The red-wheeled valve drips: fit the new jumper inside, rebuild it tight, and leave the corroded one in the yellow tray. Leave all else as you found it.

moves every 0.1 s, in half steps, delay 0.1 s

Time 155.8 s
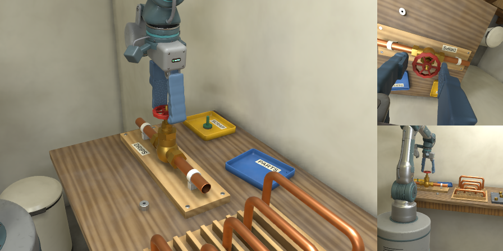C528 R486582427493599512453486587067e407489384

R494468499500500498500
R489456475504500482500
R483460442506502464473
R476480411507504442500
R477506401502506430500
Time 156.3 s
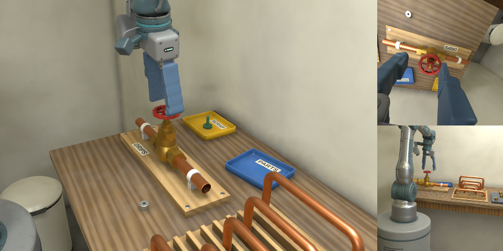C528 R485576422504599514452490587067e396487379

R478536395497504439500
R478558393490504465500
R481578403493500511500
R485586424500498552500
R492590449507494575500
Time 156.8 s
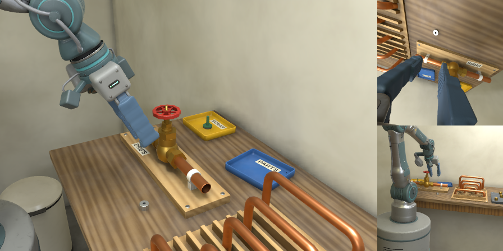C528 R479585397539591513453507588040e368490373

R494588467509494576500
R494572481508496553500
R495552491505498527500
R494528497501498508500
R496514500500500502500
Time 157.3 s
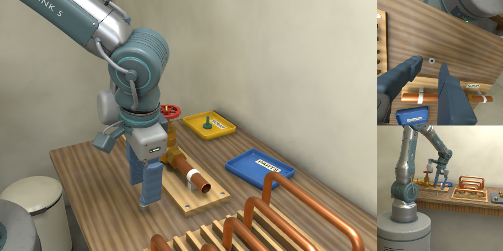C528 R478605389490598520453478585040e405488377

R498506500
hold
hold
hold
R502518498500498500487
R505536495
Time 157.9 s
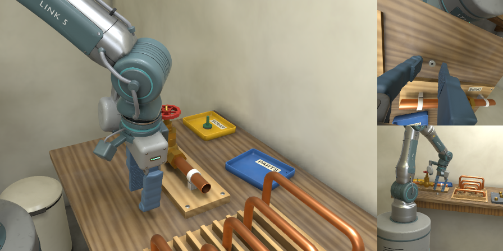C528 R477607388489597520453477585040e407489376

R503542492
R501530494
R498516498
hold
hold
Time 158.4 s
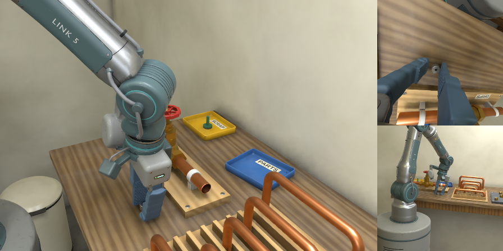C528 R478615387489597520453477585026e413490376

R498500500500500500474
hold
hold
hold
R498498502
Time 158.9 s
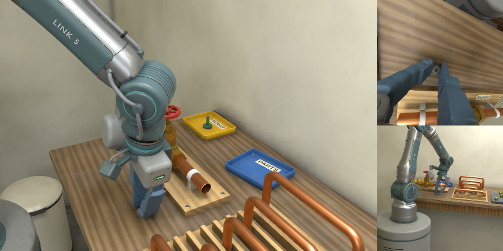C528 R479615387489597520453477585016e414490376

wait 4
R498498502
hold
hold
hold
R498478500498488496500
R496458500499472494500
R494440501495442487500
